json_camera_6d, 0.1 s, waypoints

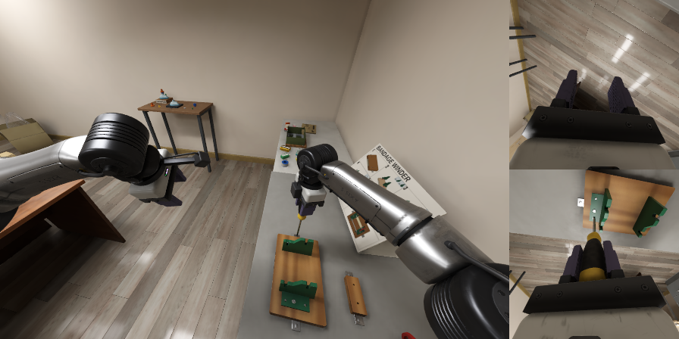R 154 115 527, 0 80 60, 13 60 -79, 31. L -192 49 407, 8 49 87, 4 87 -49, 52. Base. Head 29 37. Camera 653, 0 -80 -60
{"right": {"position": [0.154, 0.115, 0.527], "rotation": [0.992, -0.074, 0.101, 0.125, 0.597, -0.792], "gripper": 0.031}, "left": {"position": [-0.192, 0.049, 0.407], "rotation": [0.996, -0.074, -0.047, 0.042, 0.870, -0.491], "gripper": 0.052}, "base": [0.000, 0.000, 0.000], "head": [0.500, 0.645]}

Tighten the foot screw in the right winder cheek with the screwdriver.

{"right": {"position": [0.149, 0.091, 0.506], "rotation": [0.992, -0.080, 0.102, 0.129, 0.601, -0.789], "gripper": 0.000}, "left": {"position": [-0.192, 0.049, 0.407], "rotation": [0.996, -0.072, -0.052, 0.038, 0.869, -0.493], "gripper": 0.052}, "base": [0.000, 0.000, 0.000], "head": [0.500, 0.645]}
